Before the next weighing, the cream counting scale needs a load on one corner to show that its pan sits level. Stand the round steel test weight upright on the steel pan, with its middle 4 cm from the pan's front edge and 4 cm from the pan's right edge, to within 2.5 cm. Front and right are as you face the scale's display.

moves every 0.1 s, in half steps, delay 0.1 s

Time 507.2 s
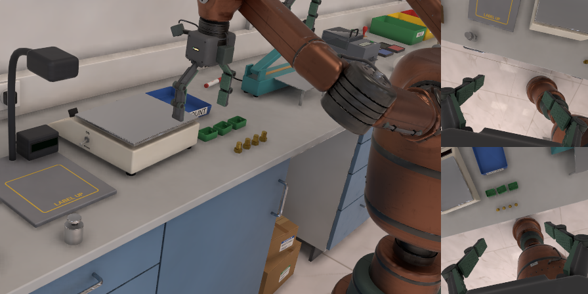C526 R568594646500600500563500578138e643545688 L507619533500600500563500578138e573578479

hold
L494506492501500502500
L483518478503498505493
L464536457507496510500
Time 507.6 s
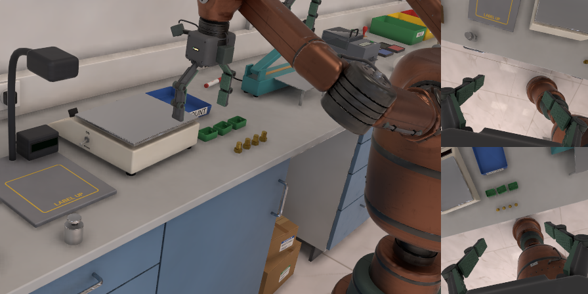C526 R568594646500600500563500578138e643545688 L506619533500600500563500578138e573578479

L444552436510492518486
L430566419514490524500
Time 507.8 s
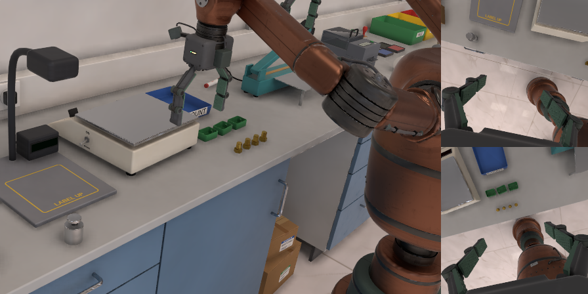C526 R568594647500600500563500578138e643545688 L504621530498600502562500578131e574580477

R503498501 L421576409519486531483
L418580404520484537500e555564443
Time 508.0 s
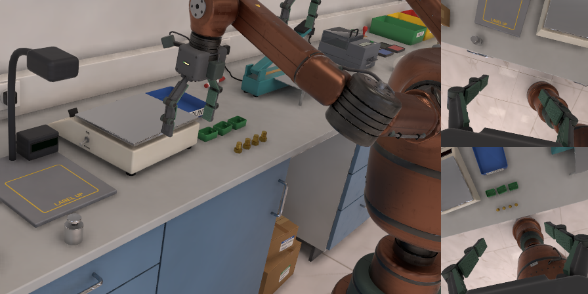C526 R568594646500600500563500578138e643545688 L499626525493600505560501580121e576583474

L415580403523482540485
L415582403524482542500
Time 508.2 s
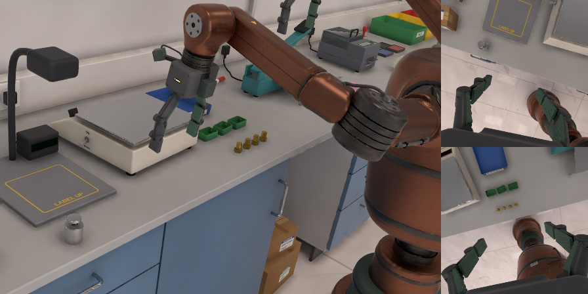C526 R568594646500600500563500578138e643545688 L493632518484598510557501582111e580588470

L411582405525482544484
L412586410524482542500
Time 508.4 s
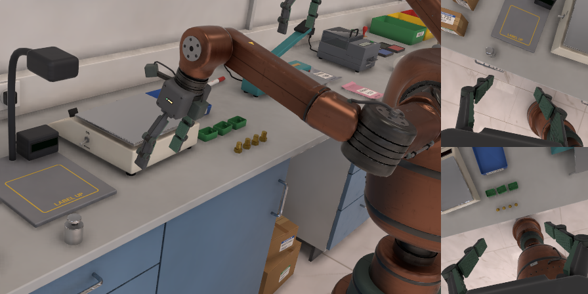C526 R568594646500600500563500578138e643545688 L486638510474595515553501585101e584593466

L408588415523482540488e538562474
L409592427519484535500e518550488
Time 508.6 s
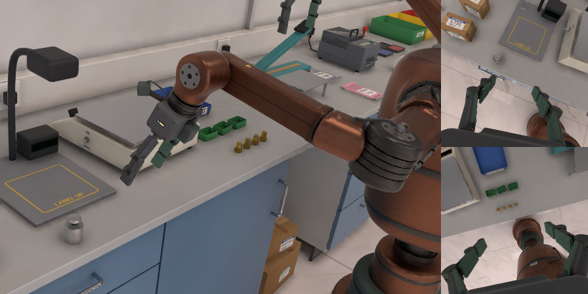C526 R568594646500600500563500578138e643545688 L479645503463591520549501587091e588598463

L410594438517486532500e499544498
L422586456511490524500e486534507
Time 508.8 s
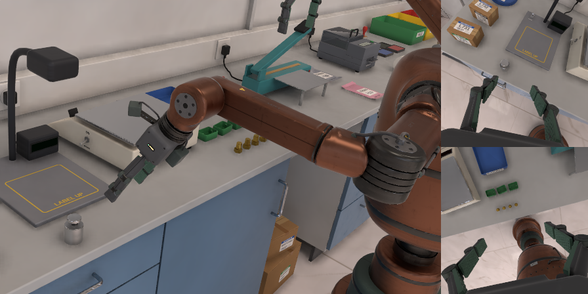C526 R568594646500600500563500578138e643545688 L472652497454586523545500589085e590602462

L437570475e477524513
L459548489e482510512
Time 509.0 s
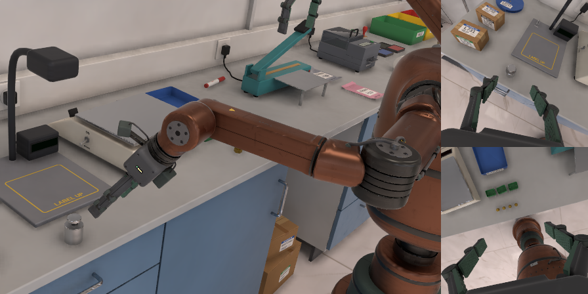C526 R568594646500600500563500578138e643545689 L465659493447581525542499591085e589605462

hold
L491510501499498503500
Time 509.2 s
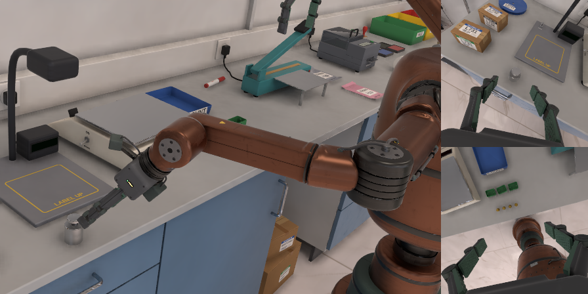C526 R568594646500600500563500578138e643544689 L461664492445580525541499591085e586606463

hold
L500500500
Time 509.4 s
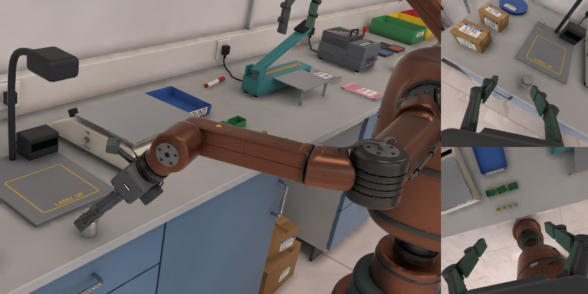C526 R568594646500600500563500578138e643544689 L460666492444579525541500591085e586606464

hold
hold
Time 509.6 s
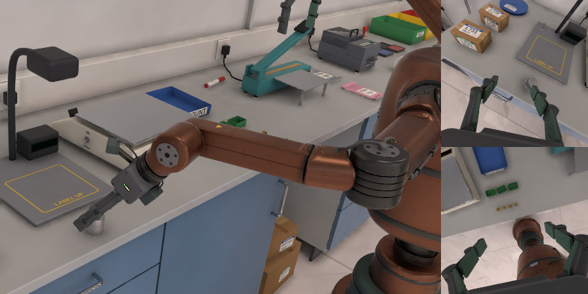C526 R568594646500600500563500578138e643544689 L460666492444579525540500591085e586606464

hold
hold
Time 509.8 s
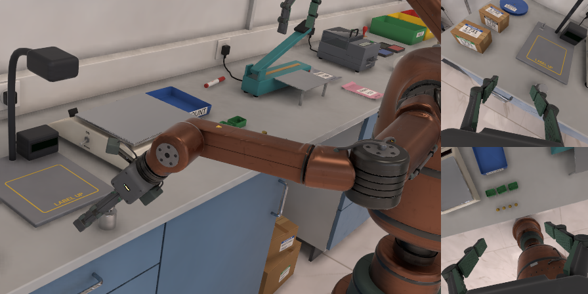C526 R568594646500600500563500578138e643544689 L460666492444579525540500591085e586606464

L513500515
L526500531
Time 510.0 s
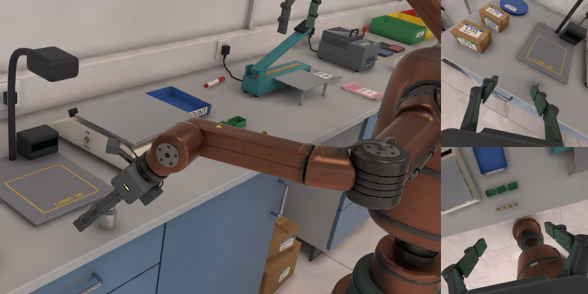C526 R568594646500600500563500578138e643544689 L460666492444579525540500591085e586606464

L543502553
L556504571500500500495
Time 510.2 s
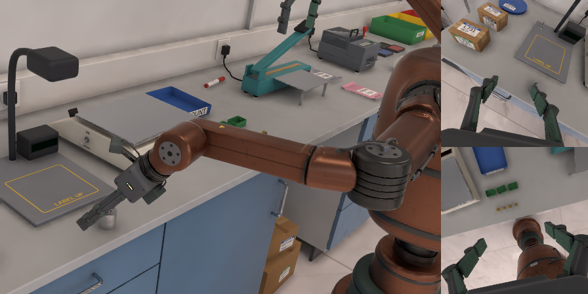C526 R568594646500600500563500578138e643544689 L462666494444579525540500592085e587606463

L562508584e538502481
L557516587501502502489e527504486
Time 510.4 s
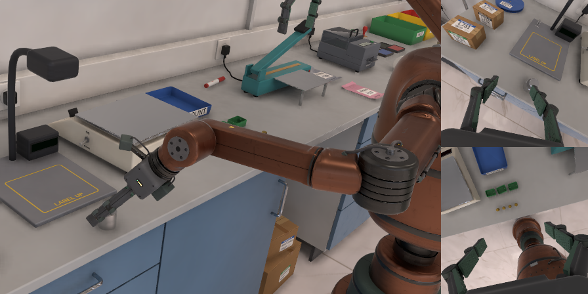C526 R568594646500600500563500578138e643544688 L466666500444579524540500592081e589607462

L527538576e500496500
L493558561500502500494e470494516
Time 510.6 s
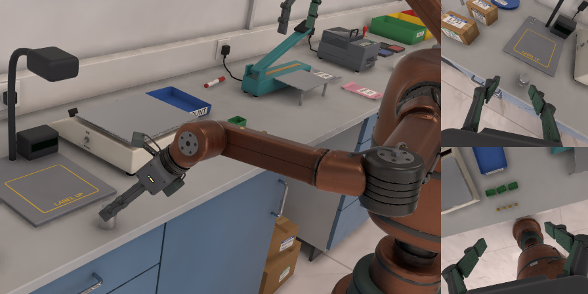C526 R568594647500600500563500578138e643545688 L471668506444579524540501592073e592607460

L469568543
L461566529502500499500
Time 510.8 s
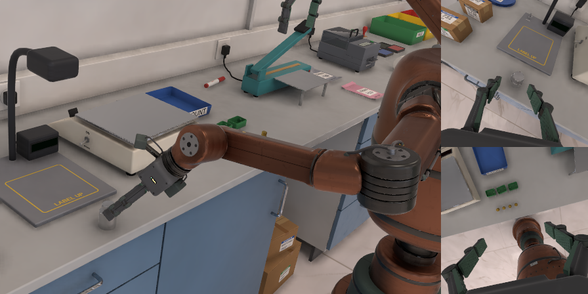C526 R568594646500600500563500578138e643545688 L470672511444579525541501591070e591607461

L465552519
L473538511
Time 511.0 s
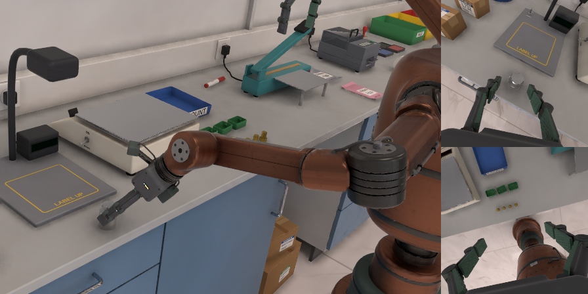C526 R568594646500600500563500578138e643545688 L467678513444579525541500591070e586606464

L485522506
hold
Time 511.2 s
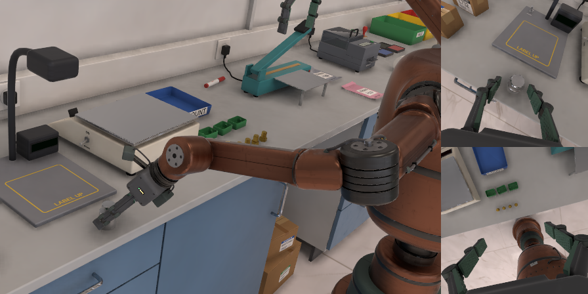C526 R568594646500600500563500578138e643545688 L465681514444579525541500591070e583606465

hold
hold
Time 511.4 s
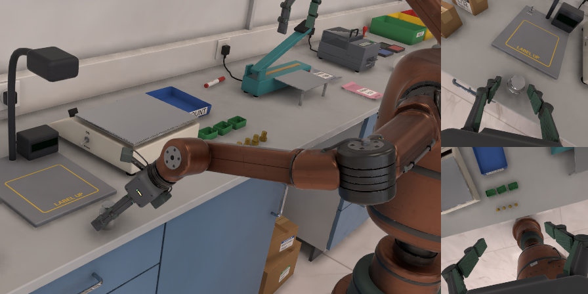C526 R568594646500600500563500578138e643545688 L464682515444579525541500591070e582607466

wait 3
L500500500498500501460
L500498500498500501460
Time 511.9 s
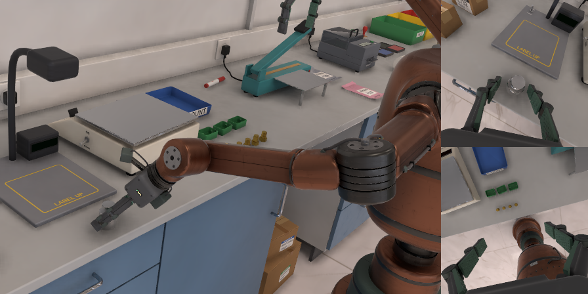C526 R568594646500600500563500578138e643545688 L464682514444579525541500591070e582607466

L501498502500500500460
L501498502500500500460
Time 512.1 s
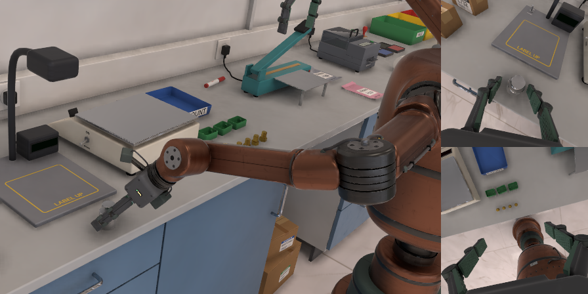C526 R568594646500600500563500578138e643545688 L464682514444579525541500591065e582607466

L501498502500500500460
L500500500500500500460
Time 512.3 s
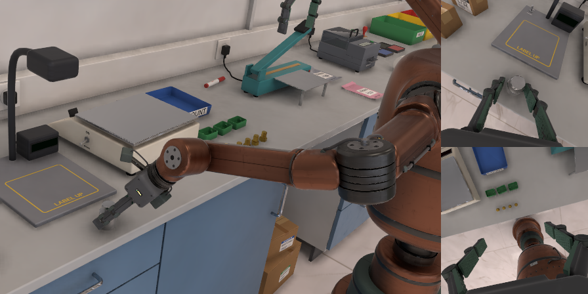C526 R568594646500600500563500578138e643545688 L464682515444579525541500591048e582607466

L499500498500500500460
hold
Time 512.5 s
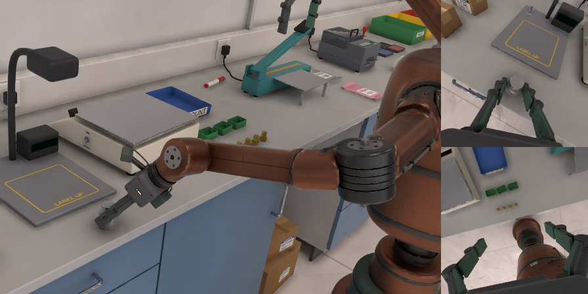C526 R568594647500600500563500578138e643545688 L464682515444579525541500591040e582607466

R500500500
hold
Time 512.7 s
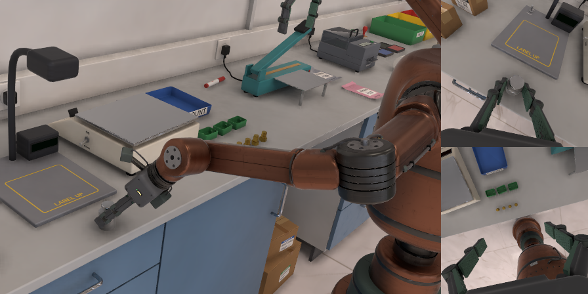C526 R568594646500600500563500578138e643545688 L464682515444579525541500591040e582607466

L500490500
L500474500
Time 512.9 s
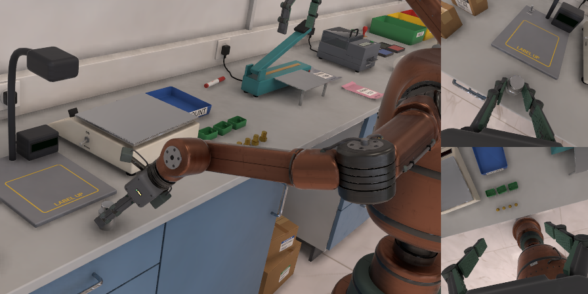C526 R568594646500600500563500578138e643545688 L464682515444579525541500591040e582607466

L501446502
L501414504
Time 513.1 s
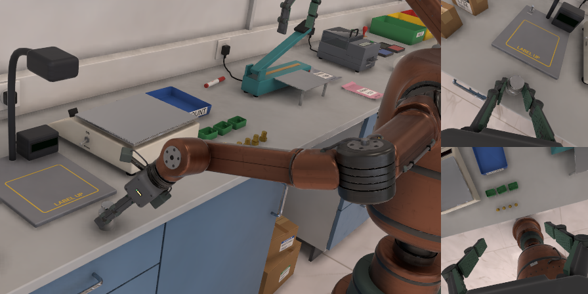C526 R568594646500600500563500578138e643545688 L464681514444579525541500591040e582607466

L504388509e513468494
L504374519
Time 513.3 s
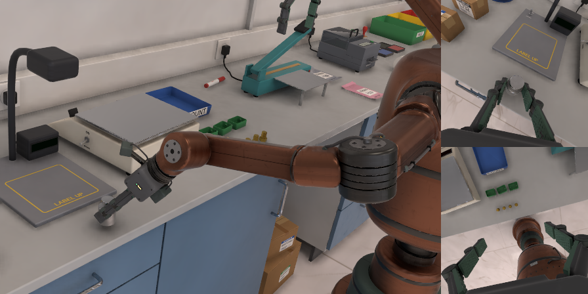C526 R568594646500600500563500578138e643545688 L464676514444579525541500591040e583605466

L504374534
L505382547
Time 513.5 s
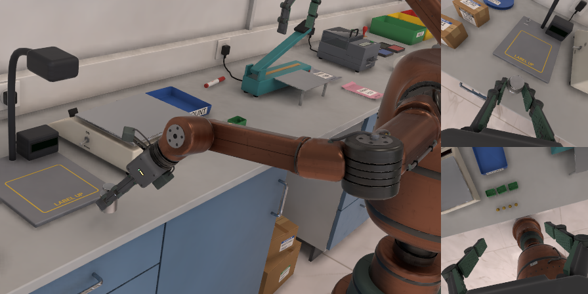C526 R568594646500600500563500578138e643545688 L464667515444579525541500591040e584603465

L506400552
L505424547
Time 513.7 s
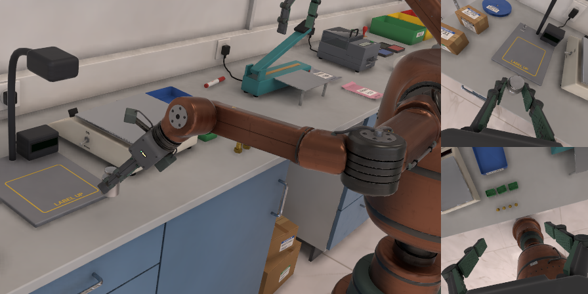C526 R568594646500600500563500578138e643545688 L464658518444579525541500591040e583601466

L504448534
hold
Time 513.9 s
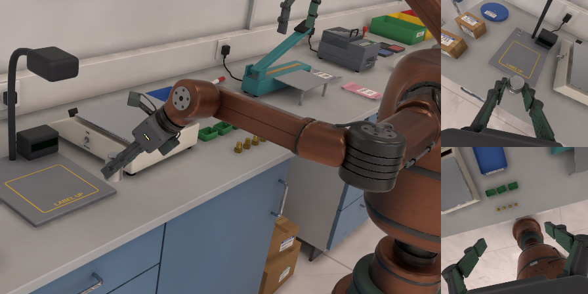C526 R568594646500600500563500578138e643545688 L464652522444579525541500591040e582599466

hold
hold
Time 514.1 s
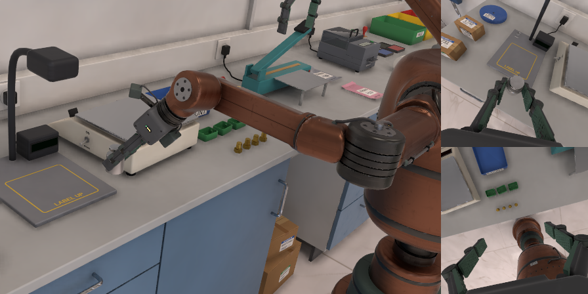C526 R568594646500600500563500578138e643545688 L465649524444579525541500591040e582599467

hold
hold
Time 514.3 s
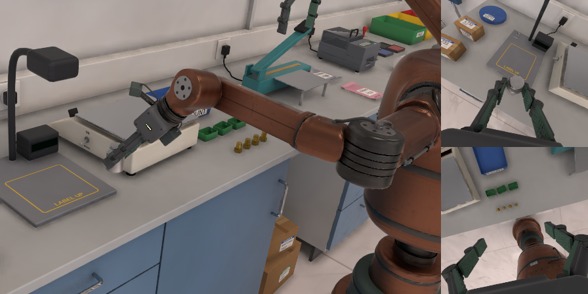C526 R568594646500600500563500578138e643545688 L465649524444579525541500591040e582598467

hold
hold
L504494502
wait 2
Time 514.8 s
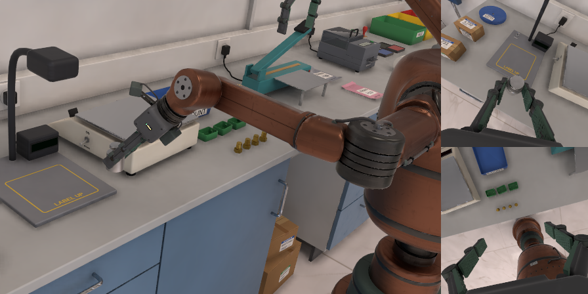C526 R568594646500600500563500578138e643545688 L465648524444579525541500591040e582598467

hold
hold
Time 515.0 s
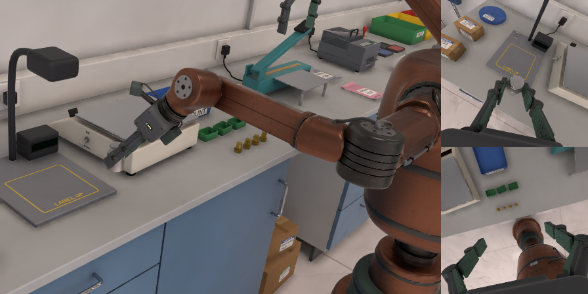C526 R568594646500600500563500578138e643545688 L465648525444579525541500591040e582599467

hold
Le501520497
L503494501e494542499
L503494501e496560498
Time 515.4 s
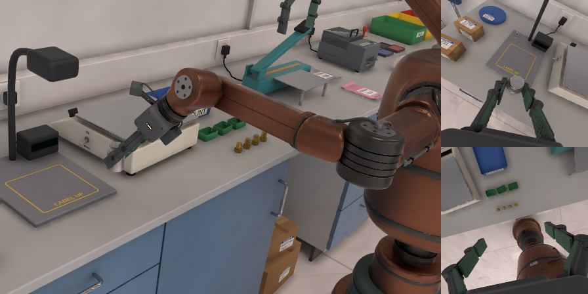C526 R568594646500600500563500578138e643545688 L465648524444579525541500591040e582599467

Le494566502
Le492568506
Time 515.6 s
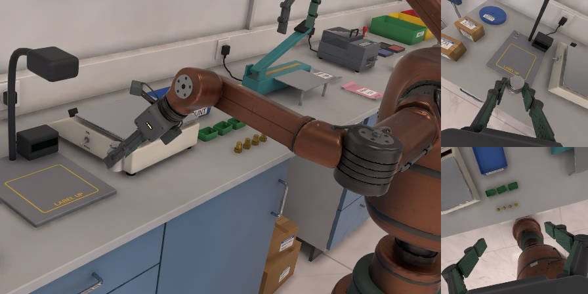C526 R568594646500600500563500578138e643544688 L465648524444579525541500591040e581603467

Le491572508
Le491572511
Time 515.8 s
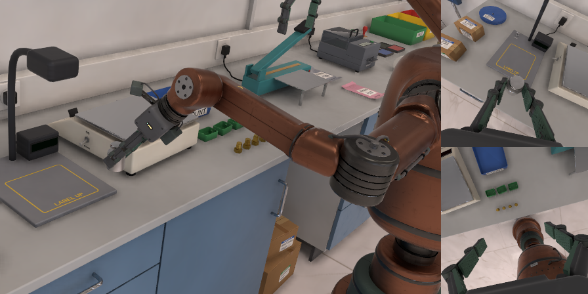C526 R568594646500600500563500578138e643545689 L465648524444579525541500591040e581608467

L501494509e486560515
L500494524e486538515
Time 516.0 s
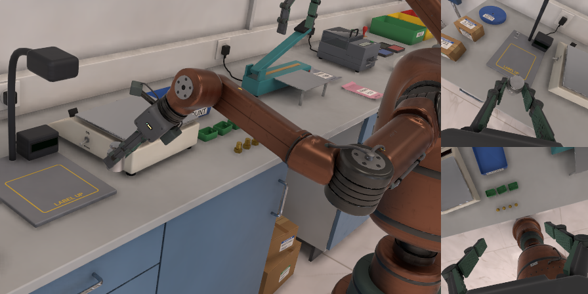C526 R568594646500600500563500578138e643545688 L465648524444579525541500591040e580614468

L495494549
L490494582
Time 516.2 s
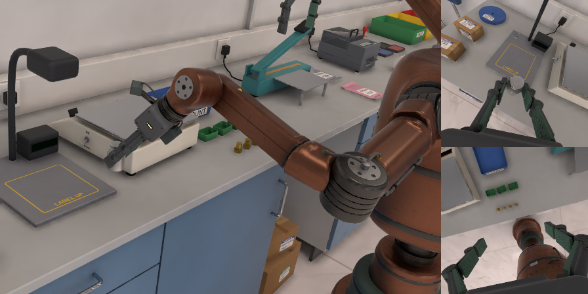C526 R568594646500600500563500578138e643545688 L465648525444579525541500591040e579618469

L488492607
L485492627
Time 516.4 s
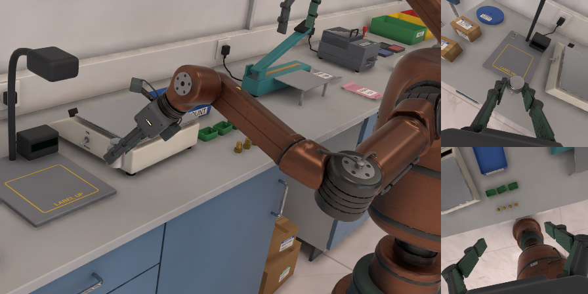C526 R568594646500600500563500578138e643545688 L464648530444579525541500591040e577617470

L481490632e434458552
L478490631e429480563
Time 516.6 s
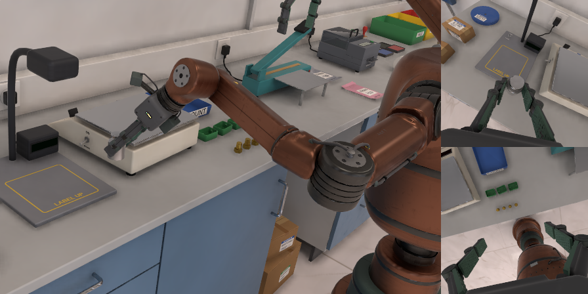C526 R568594646500600500563500578138e643545688 L463648540444579525541500591040e572614474

L473488627
L469486628
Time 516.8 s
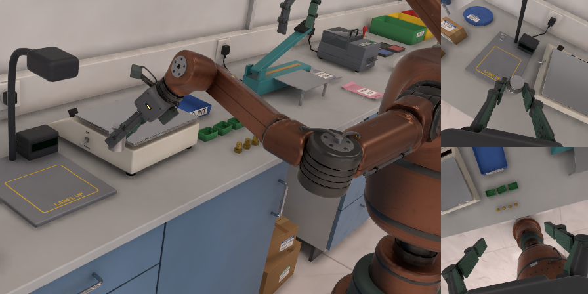C526 R568594646500600500563500578138e643545688 L461648550444579524540500591040e567611478

L462486630
L456486634
